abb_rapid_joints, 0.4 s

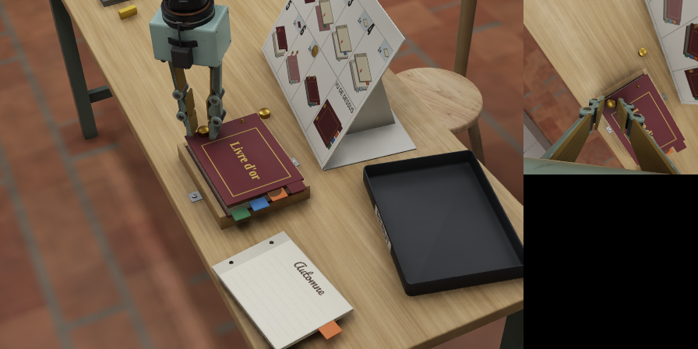R joints 29 55 72 0 53 -78, 873 -464 88, 0 0 -100, -76 65 0, 32. Torso joints 167. Camera 1245 753 1130, -27 -68 -68, -91 41 -5
MoveAbsJ [28.9,55.0,71.7,0.0,53.4,-78.4], vmax, fine, tool0;
g_MoveTo 31.8;
Set_torso [166.6];

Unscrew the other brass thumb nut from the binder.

MoveAbsJ [28.9,55.0,71.7,0.0,53.3,-40.5], vmax, fine, tool0;
